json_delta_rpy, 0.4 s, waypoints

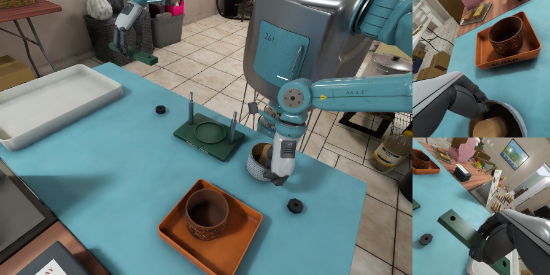R 556 -274 207, 0 0 -100, 94 34 0, 29, tips 16 24 124, 21 68 125, 4 69 125. L 435 270 53, -18 -26 -95, -54 -78 32, 0, tips 15 -40 124, 21 -51 126, 4 -53 125. Base. Camera 806 447 517, -46 -56 -69, -80 59 6

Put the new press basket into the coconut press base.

{"right": {"position": {"x": -0.3, "y": -0.1, "z": 1.3}, "grip": 0.15, "thumb": {"thumb_x": 1.5, "thumb_y": 19.0, "thumb_z": -5.0}, "index": {"index_x": -0.1, "index_y": -13.4, "index_z": -4.2}, "middle": {"middle_x": -0.6, "middle_y": -6.0, "middle_z": -2.1}}, "left": {"position": {"x": 8.3, "y": -28.7, "z": 117.9}, "rotation": {"roll": 0.3, "pitch": 0.2, "yaw": -4.5}, "thumb": {"thumb_x": 3.2, "thumb_y": -20.0, "thumb_z": -8.7}, "index": {"index_x": -1.2, "index_y": 13.3, "index_z": -6.8}, "middle": {"middle_x": 0.5, "middle_y": 6.9, "middle_z": -3.3}}}
